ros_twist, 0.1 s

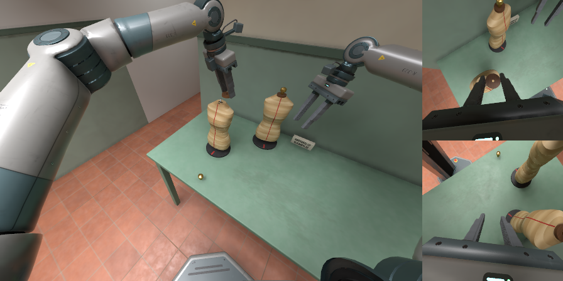R 574 -423 296, -3 30 -95, 99 10 0, 46. L 688 -130 383, 14 -32 -94, -90 -44 1, 43. Base. Camera 137 -10 665, 70 -6 -71, -9 -100 0

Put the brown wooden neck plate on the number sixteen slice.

right_twist: {linear: {x: 0.000, y: 0.000, z: 0.000}, angular: {x: 0.00, y: 0.00, z: 0.00}}
right_gripper: {position: 0.046}
left_twist: {linear: {x: 0.034, y: 0.018, z: -0.075}, angular: {x: 0.00, y: 0.00, z: 0.00}}
left_gripper: {position: 0.033}
cmd_vel: {linear: {x: 0.000, y: 0.000}, angular: {z: 0.00}}
